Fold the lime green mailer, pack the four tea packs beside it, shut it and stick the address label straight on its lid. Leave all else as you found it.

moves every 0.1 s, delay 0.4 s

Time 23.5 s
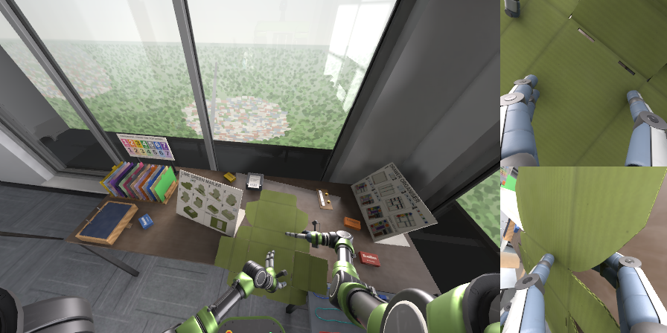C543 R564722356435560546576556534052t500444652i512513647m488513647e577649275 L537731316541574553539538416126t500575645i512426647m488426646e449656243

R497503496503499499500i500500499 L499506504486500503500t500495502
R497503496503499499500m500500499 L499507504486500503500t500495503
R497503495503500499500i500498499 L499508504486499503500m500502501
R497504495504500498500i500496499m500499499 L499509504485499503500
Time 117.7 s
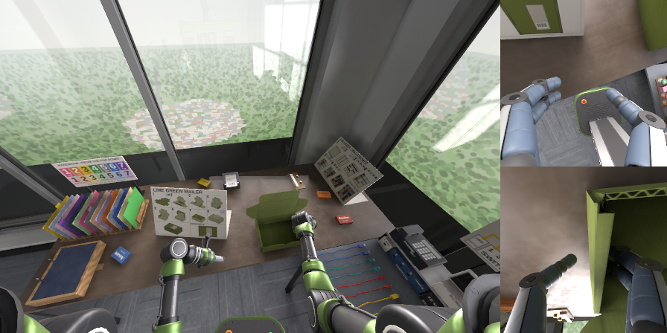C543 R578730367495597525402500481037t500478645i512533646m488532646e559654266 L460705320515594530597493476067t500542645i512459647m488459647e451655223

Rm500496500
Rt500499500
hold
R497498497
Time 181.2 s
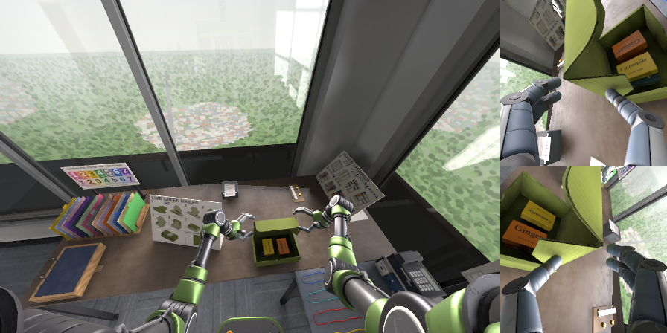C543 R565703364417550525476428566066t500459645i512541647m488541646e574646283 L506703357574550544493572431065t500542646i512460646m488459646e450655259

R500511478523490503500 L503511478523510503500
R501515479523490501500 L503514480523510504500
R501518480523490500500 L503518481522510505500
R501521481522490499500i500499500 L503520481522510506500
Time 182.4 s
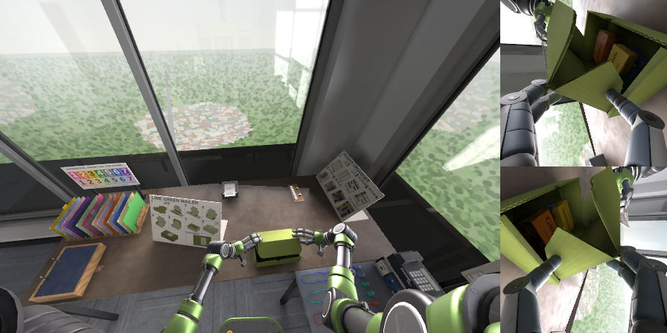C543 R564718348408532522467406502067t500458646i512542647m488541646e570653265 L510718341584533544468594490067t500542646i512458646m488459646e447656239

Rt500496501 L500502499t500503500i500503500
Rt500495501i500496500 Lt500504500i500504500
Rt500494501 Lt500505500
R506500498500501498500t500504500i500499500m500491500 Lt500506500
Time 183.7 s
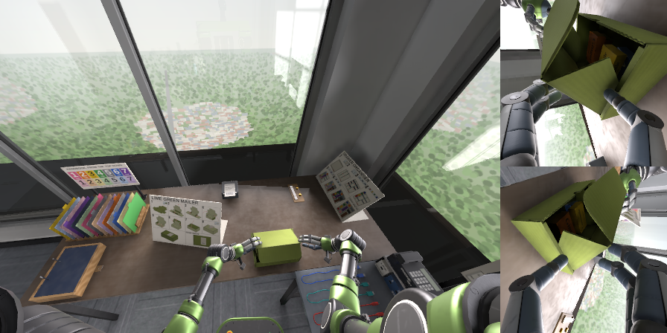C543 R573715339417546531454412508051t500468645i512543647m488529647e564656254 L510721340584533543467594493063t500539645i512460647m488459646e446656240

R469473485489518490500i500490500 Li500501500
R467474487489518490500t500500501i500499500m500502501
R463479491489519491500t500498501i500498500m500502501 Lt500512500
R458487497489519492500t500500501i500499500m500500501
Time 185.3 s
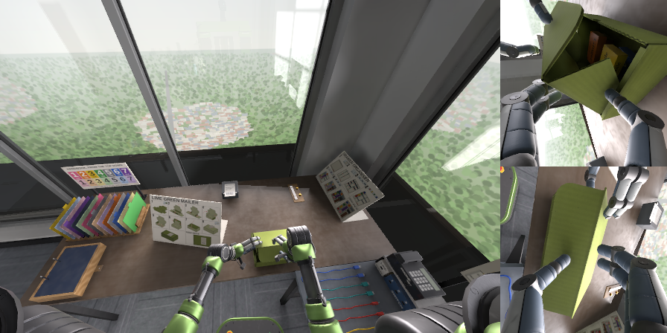C543 R537709333470585543458447574039t500471645i512528646m488528647e559656236 L510721341584532543467594493065t500541645i512459647m488459646e447656240

R501524495505501502500i500499500
R502523493506501503500 Lt500515499
R502521489503501502500 Li500499500
R502517483497501498500i500498500
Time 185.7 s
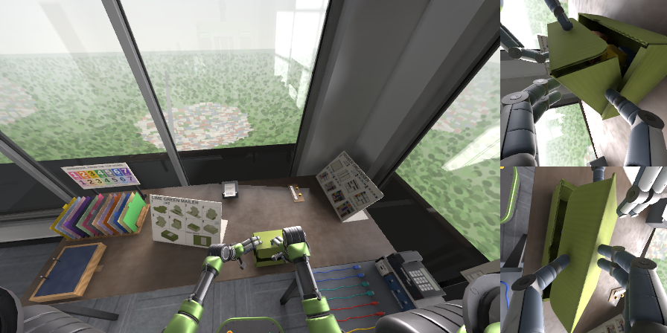C543 R537717334472586543458448575040t500471645i512529646m488528647e559656238 L510721341584532543467594493065t500541646i512460647m488459646e447656241

R502512482494501496500
hold
R501504491i500494500 Lt500516499
Ri500493499m500498500
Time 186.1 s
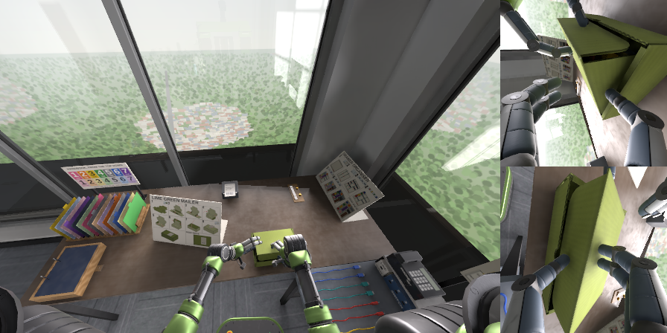C543 R537723331471583547460445574042t500470646i512531647m488528647e559656234 L510721341584532543467594494065t500542646i512459647m488459646e447656241

Ri500491499m500497500
Ri500490498m500496499
R500502497i500489498 L499503498t500504500i500504499m500504500
R500506498498499499500i500489498m500496499 L494498496t500490500i500512499m500512500
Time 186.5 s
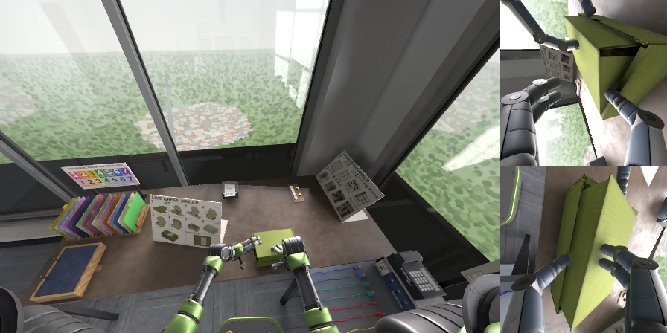C543 R538725328474586544459449576044t500471646i512533648m488530647e560656233 L510721341584532543467594493065t500541645i512459647m488459646e447656240

R500510498496499498500i500489498m500496499 L488491493500499500500t500489500i500512500m500512500
R500513499496499498500i500490498m500498500 L478480491499497502500t500497500i500501500m500501500
R499515499495500497500m500501500 L469473489498496504500t500494499i500503500m500503500
R499516499495500497500 L462469488497495506500t500491498i500507499m500507499
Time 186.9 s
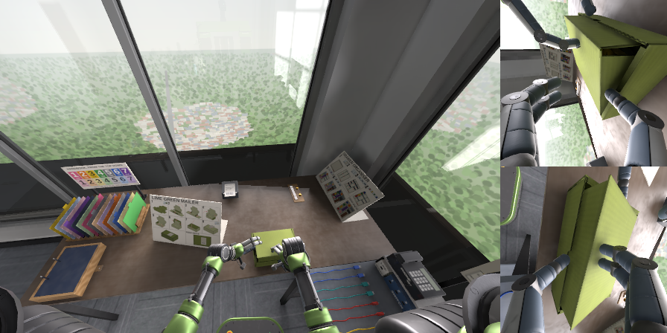C543 R538725327474586543459450576041t500471646i512530647m488528646e560656233 L510721340584533542467594493059t500539645i512463646m488463647e447656240

R499515499495500497500i500496499 L461470488497494506500t500499500i500501500m500501500
R500511499 L471478491t500497500i500503500m500503500
R500506500i500498499 Lt500502501i500499500m500499500
Ri500499500 Lt500497500i500503500m500503500
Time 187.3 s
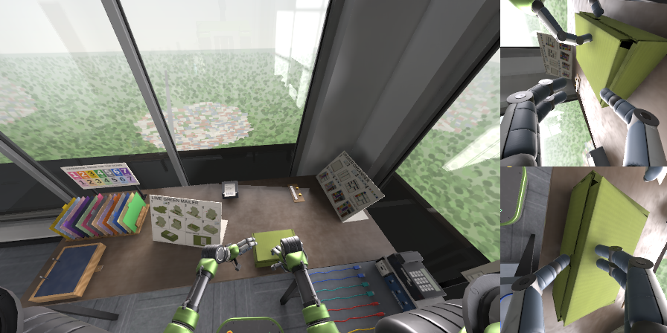C543 R538730327476589539458455578037t500471646i512524646m488527646e559656236 L501714337582537545464593490043t500530645i512470646m488470646e445656232

Ri500501500 Lt500494499i500505499m500505499
Lt500500501i500501500m500501500
Ri500502501 Lt500502501
R502489498501499500500i500503501 L504490492498500501500i500498501m500498501
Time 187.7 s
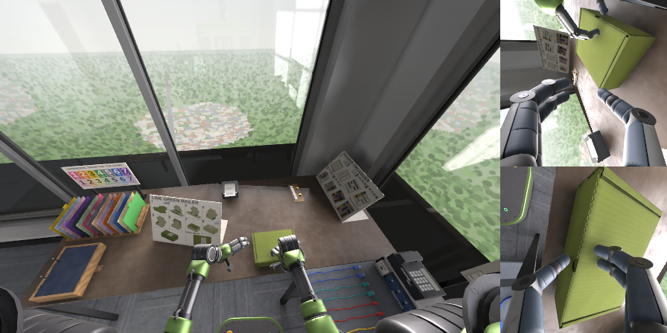C543 R538733327477591536457458580038t500471646i512523645m488527646e559656238 L494709335578540547461591487038t500528645i512472646m488473646e445655227

R504468495504497502500 L511474479496501503500t500502500
R501456504508497504500i500503501 L517458466495502504500m500499500
R493458523512498506500 L521448458494502505500
R485468543515499508500 L522445454494502505500
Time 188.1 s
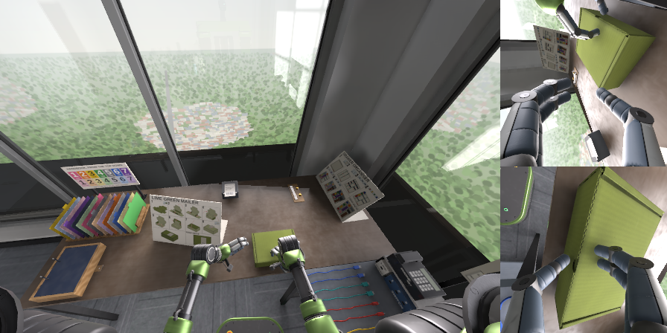C543 R538732327477591536457458579038t500471646i512525646m488527646e559656238 L494709335578541547461591486038t500528646i512473646m488473646e445655227

R479476558516500509500 L522444455493502505500
R477480563517501509500 L522444456493502505500
R476481565517502509500 L522444456493502505500
R476481565517502509500 L518454462495502504500
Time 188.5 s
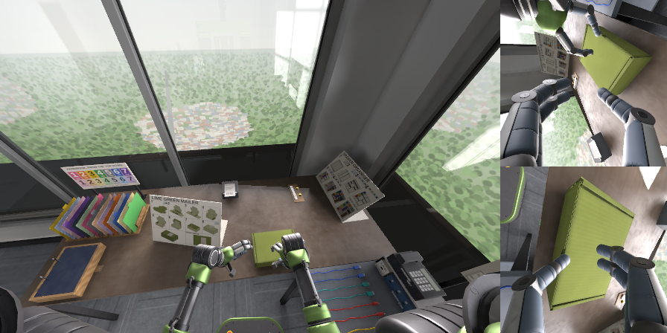C543 R535719336470583547458445572040t500471646i512527647m488527646e559656237 L501692322576549543455587481039t500529646i512472647m488473646e441654220

R476480564518502509500 L512470474
R476479563518502509500
R476479563518502509500
R476479564517502510500
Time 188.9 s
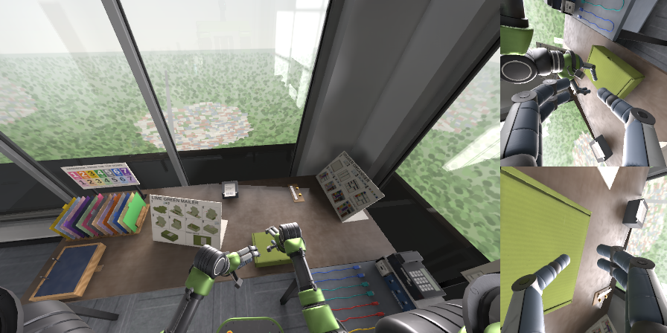C543 R529714353464572559464431563040t500471646i512528647m488527646e557656246 L507677310574555538450583476039t500529646i512472647m488472646e435653218

R477480564517502510500
R477479564517502509500
R477479563518502509500
R480482552515502507500
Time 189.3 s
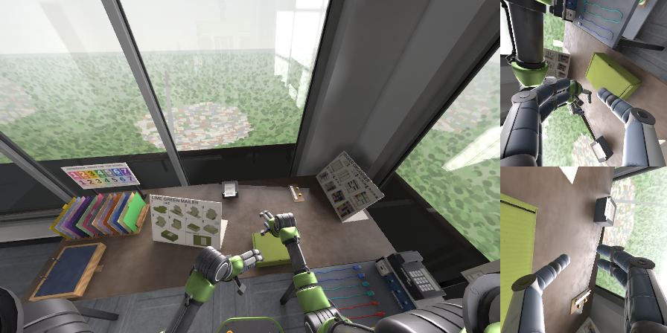C543 R521707375459555573473417548040t500471646i512528647m488527646e555655258 L508674307574556537450583476039t500529646i512472647m488472646e434653219

R487488532
R494494514
R498497503502500501500
hold
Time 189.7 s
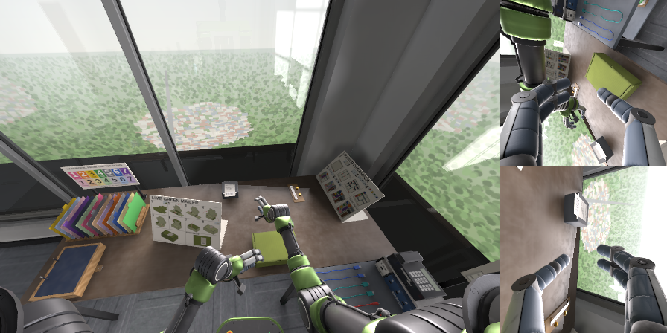C543 R513700395456537582483407532040t500471646i512528647m488527646e552652271 L508674306574556537450583476039t500529646i512472647m488472646e434653218

hold
hold
hold
hold
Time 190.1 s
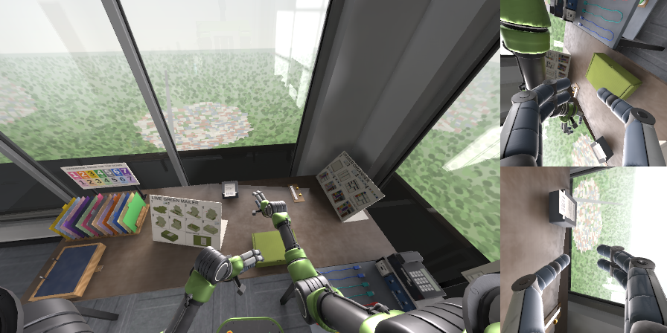C543 R512699399456533584485405529040t500471646i512528647m488527646e551651274 L508674306574556537450583476039t500529646i512472647m488472646e434653218

R501500500
hold
L501500499
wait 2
B501503499
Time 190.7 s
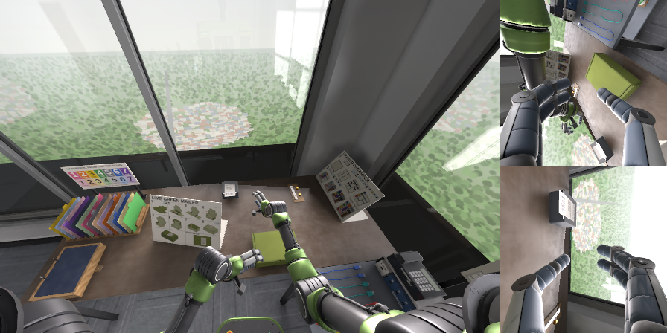C543 R512699399456532584485405529040t500471646i512528647m488527646e551651274 L508674306574556537450583476039t500529646i512472647m488472646e434653218

B504512496
B508526491
B513538487
B516548484
B518555482
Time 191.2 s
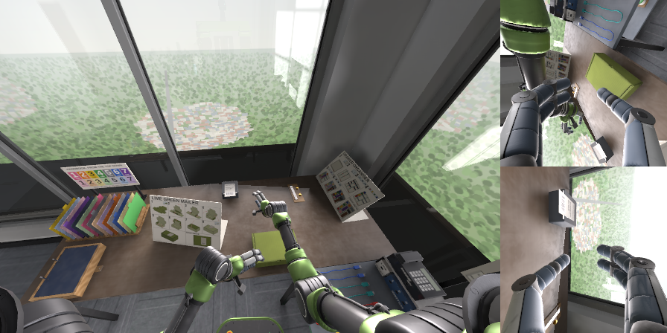C543 R511699400455532584485405529040t500471646i512528647m488527646e550651274 L507674307574556537449583476039t500529646i512472647m488472646e433653219

B519558480
B519557480
B518553482
B515546485
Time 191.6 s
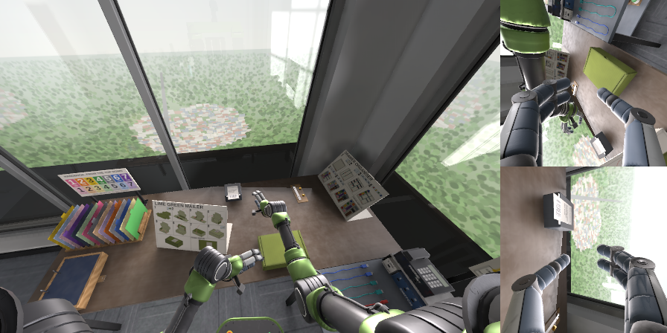C543 R511699399456532584485405529040t500471646i512528647m488527646e550651274 L507674307574556537450583476039t500529646i512472647m488472646e433653218

B512535488
L503499498 B508523492
B503510496
hold
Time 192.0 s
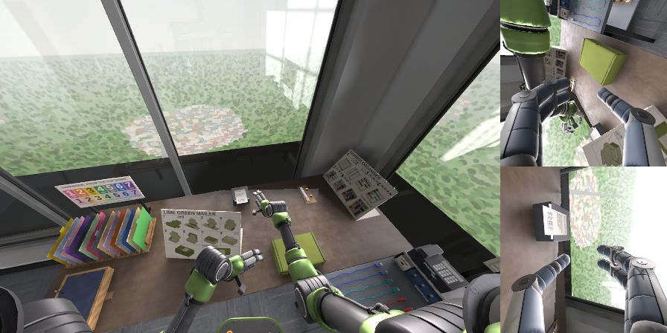C543 R513699399456533584485405529040t500471646i512528647m488527646e555651273 L509674306575556537450583476039t500529646i512472647m488472646e438653217

hold
hold
hold
hold
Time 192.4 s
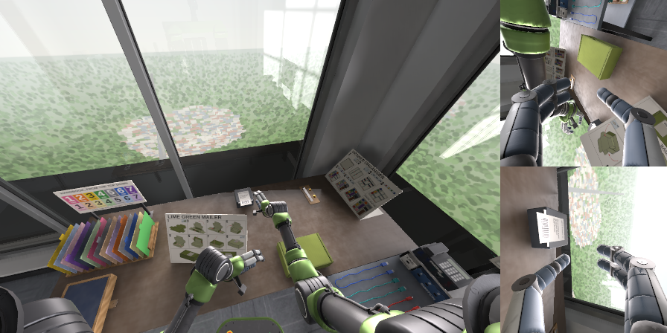C543 R513699399456533584485405529040t500471646i512528647m488527646e554651273 L510674306575556537450583476039t500529646i512472647m488472646e436653218

hold
hold
hold
hold
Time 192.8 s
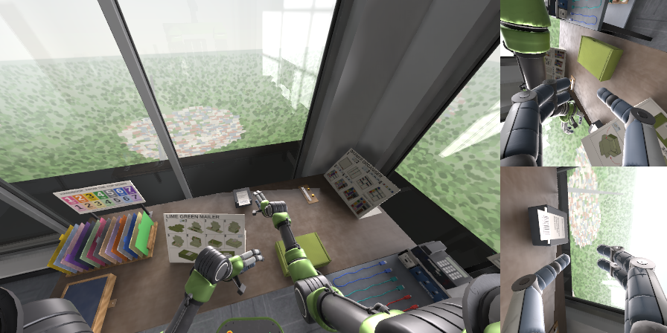C543 R512699399456532584485405529040t500471646i512528647m488527646e551651274 L508674307574556537450583476039t500529646i512472647m488472646e434653219

hold
hold
hold
hold
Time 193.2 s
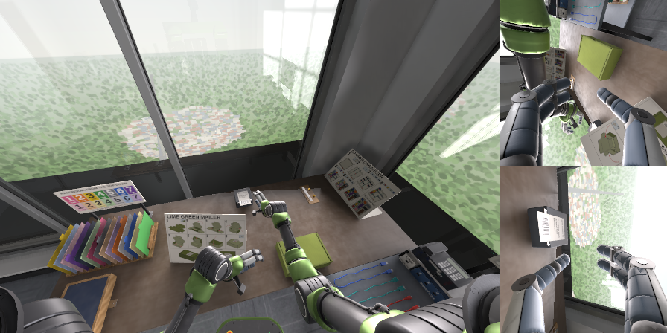C543 R512699399456532584485405529040t500471646i512528647m488527646e552651274 L508674306574556537450583476039t500529646i512472647m488472646e434653218

R500501499 L500501499
R500505499e500506500 L500505499e500506500
R500512498e500513500 L501512498e500513500
R500520499e500521501 L500521498e500521500
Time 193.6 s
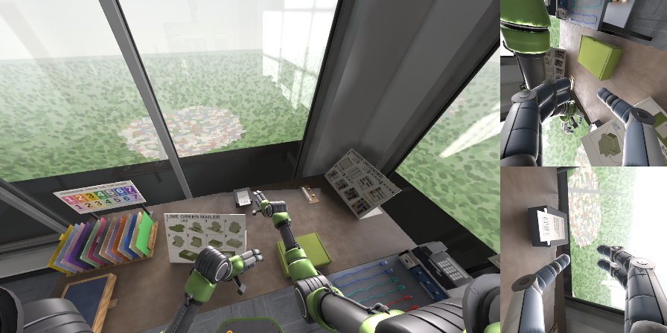C543 R512699399456532584485405529040t500471646i512528647m488527646e551651274 L508674306574556537450583476039t500529646i512472647m488472646e434653218

R500528499e500525501 L500529499e500526500
R500532499e500527502 L500532499e500528499
R500532499e500528501 L500533499e500528499
R500530499e500528501 L500530499e500528500
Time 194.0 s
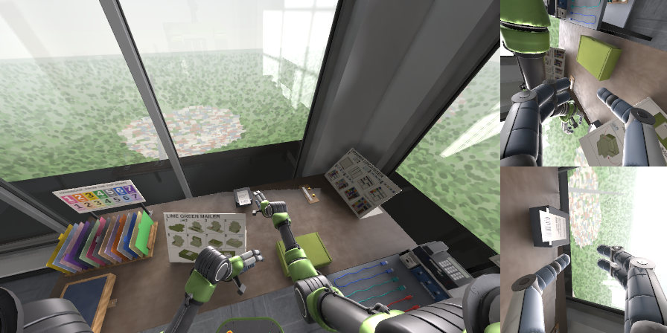C543 R512699399456532584485405529040t500471646i512528647m488527646e551651274 L508674306574556537450583476039t500529646i512472647m488472646e434653218

R501528499e500528501 L500529499e500528500
R501527499e500528501 L500527499e501528501
R501526499e500528501 L500526499e501528501
R500527499e500528501 L500527499e501528501
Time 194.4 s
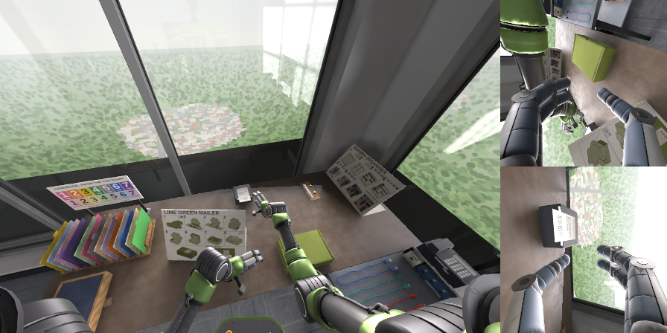C543 R512701399456532584485405529040t500471646i512528647m488527646e551651274 L508676306574556537450583476039t500529646i512472647m488472646e434652218

R500526499e500528501 L500527499e501528501
R500526499e500528501 L500527499e501528501
R500526499e500528500 L501526499e501528501
R500523499e500528500 L501523499e501529502
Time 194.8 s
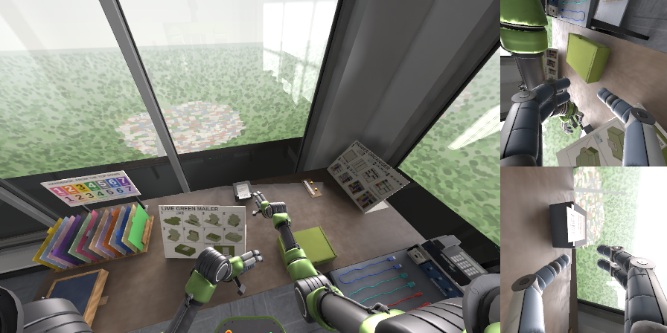C543 R512701399456532584485405529040t500471646i512528647m488527646e551651274 L508676306574556537450583476039t500529646i512472647m488472646e434653218

R500517499e500524500 L501517499e501525502
R500509499
hold
L500501499
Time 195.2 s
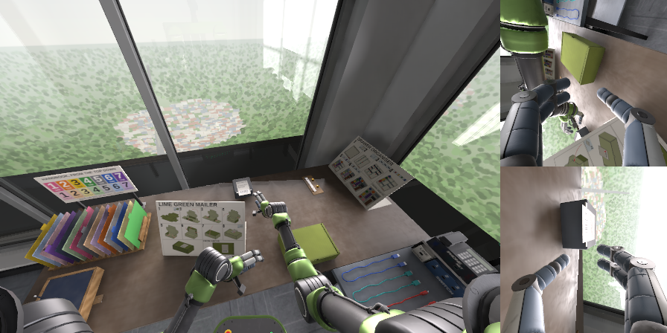C543 R512700399456532584485405529040t500471646i512528647m488527646e551651274 L508675306574556537450583476039t500529646i512472647m488472646e434653218

hold
hold
R485501506t500505500i500494500m500496501
R472501514
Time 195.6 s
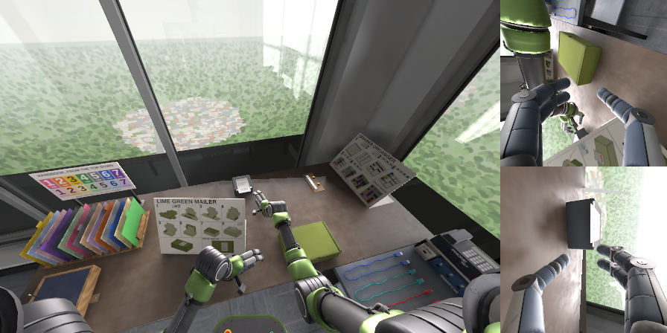C543 R512699399456532584485405529040t500471646i512528647m488527646e551651274 L508674306574556537450583476039t500529646i512472647m488472646e434653219

R464501523t500505500i500494500m500495500
R466502527t500505500i500494500m500494500
R474501526t500505500i500494500m500494500
R481500522t500505500i500494500m500495500
R488499516t500505500i500494500m500494500
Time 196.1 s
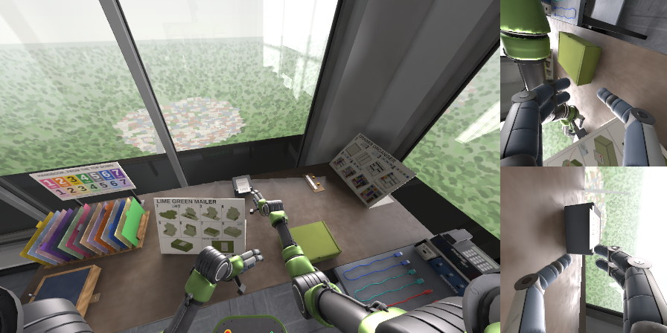C543 R505699403456532584485405529031t500475646i512522647m488524647e549649279 L508674307574556537450583476039t500529646i512472647m488472646e434653219

R493499511t500505500i500494500m500494500
R496499506t500505500i500494500m500494500
R498499503t500505500i500494500m500494500
Rt500505500i500494500m500494500
